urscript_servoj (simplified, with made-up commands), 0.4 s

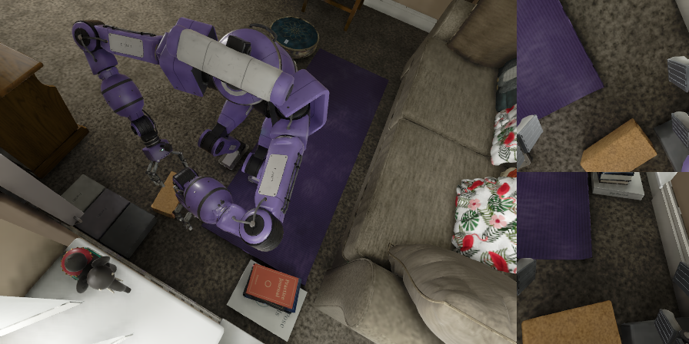R joints 33 96 -45 131 -143 5 -4, 415 -176 345, 25 65 -72, 96 -24 11, 128. L joints 127 46 -105 119 70 -76 2, 500 12 366, 4 16 -99, 96 -26 0, 128. Torso joints 9. Camera 764 274 1446, -45 -12 -88, -47 87 13
right: servoj([0.5758, 1.6695, -0.7773, 2.2900, -2.5035, 0.0833, -0.0722])
right: rq_move(0)
left: servoj([2.2097, 0.7949, -1.8241, 2.0850, 1.2139, -1.3309, 0.0397])
left: rq_move(0)
set_torso([0.009])

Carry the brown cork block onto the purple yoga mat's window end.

right: servoj([0.1904, 1.3658, -0.4483, 2.1999, -2.5668, 0.1404, -0.1303])
left: servoj([2.1630, 0.6278, -1.8820, 1.9770, 1.1234, -1.2942, -0.0663])
set_torso([0.008])
